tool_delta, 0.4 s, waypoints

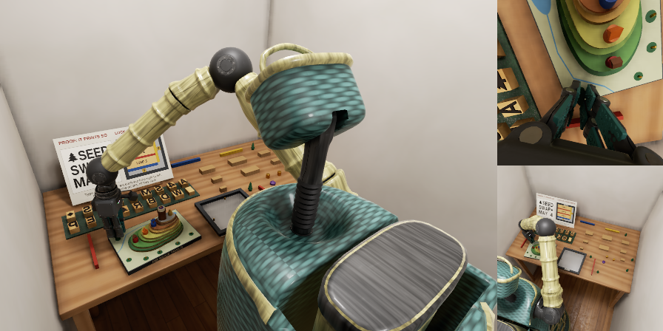R -413 683 733, 0 100 0, 10 0 -99, 12. Base. Camera 740, 2 49 87, 100 -5 0

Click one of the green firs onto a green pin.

R501501505500500500488 B500500500
